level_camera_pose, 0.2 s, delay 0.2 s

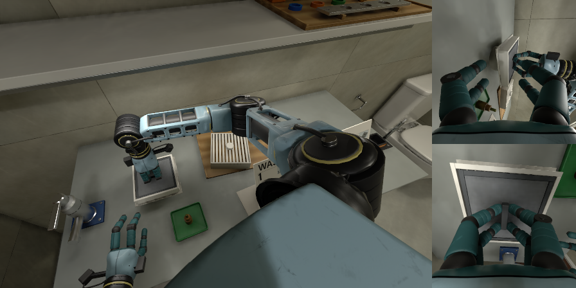R -219 550 300, -1 100 0, 39 0 -92, 7, tips 19 -9 131, 19 14 131, -19 11 131, -19 -12 131. L -233 542 127, -15 35 92, -6 -94 34, 56, tips 19 35 131, 19 -36 131, -19 -36 131, -19 35 131. Base. Head -46 52. Camera 645, 0 79 62, 100 0 0
R445638325499600500539500408007t500500500i500500500m500500500r500500500 L442636282485535592494406534056t500500500i500500500m500500500r500500500 B500500500 E500500

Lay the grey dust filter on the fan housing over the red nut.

R446636325499600500541500409020t500491500i500508500m500508500r500492500
